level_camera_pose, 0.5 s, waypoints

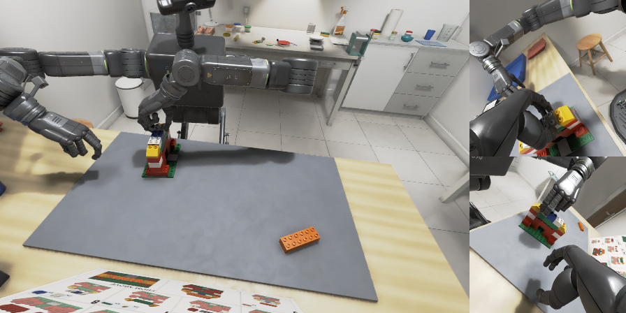R -405 437 465, 0 100 0, 100 0 1, 45, tips 15 17 124, 24 77 126, 7 77 125, -10 40 66, -21 39 60. L -215 407 564, -1 100 0, 100 1 2, 25, tips 15 -26 124, 24 -66 125, 6 -66 124, -10 -42 57, -22 -42 52. Base. Camera 525, 4 68 74, 100 -5 0
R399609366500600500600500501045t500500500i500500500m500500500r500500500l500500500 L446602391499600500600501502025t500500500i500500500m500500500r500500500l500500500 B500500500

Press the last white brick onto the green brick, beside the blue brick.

R399610366500600500600500503045i499500500m500501500r500500499l501500499 L446605391500600500600500503011t504468487i498517494m500515494r500499499l500500499
